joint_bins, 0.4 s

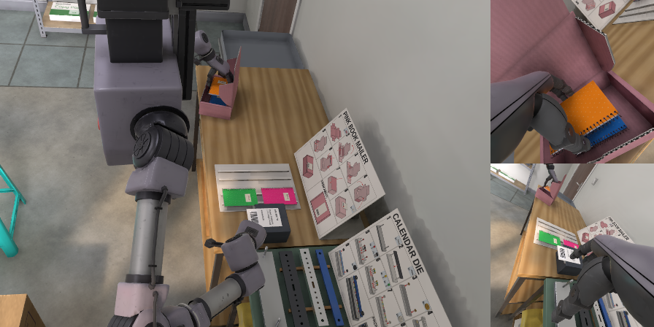R joints -37 63 125 -100 35 134, 263 -225 1002, 8 12 -99, 53 84 14, 65, tips 15 -8 124, 25 100 126, 5 43 74, -11 40 66, -27 38 59. L joints -8 57 44 -63 51 90, 358 645 895, 2 -1 -100, -94 35 -2, 78, tips 15 -1 125, 25 -94 126, 5 -94 125, -12 -43 56, -28 -40 51. Torso joints 578. Base. Camera -7 -812 2039, 24 63 -73, 97 -21 14

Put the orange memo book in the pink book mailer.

128 128 128 128 128 128 171 128 128 128 128 128 128 128 128 128 128 128 128 128 128 128 153 112 96 110 136 112 167 128 128 128 128 128 128 128 128 128 128 128 128 128 128 128 128 128 128 128
